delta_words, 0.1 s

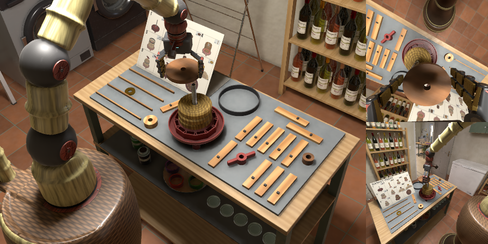R -77 1019 1262, 1 100 7, -98 -1 19, 125. Base. Camera 1315, -5 71 71, 100 7 0

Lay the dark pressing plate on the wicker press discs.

R right 28 down 1 near 36 tipnear 1 close 10 B500500500
